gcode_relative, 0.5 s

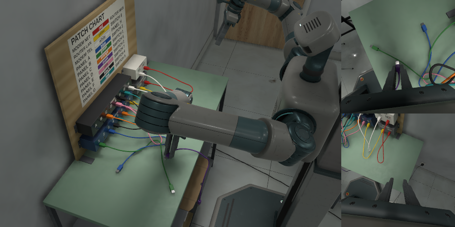R 453 -437 270, 30 8 -95, 26 -97 0, 34. L 487 170 56, 8 24 -97, 95 -31 0, 14. Base. Camera 211 977 1054, 24 -70 -67, -94 -34 2

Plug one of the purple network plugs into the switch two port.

T2 G91 G1 X-10.5 Y-0.4 Z64.1 A2.7 B-1.1 C-7.5 S0.0
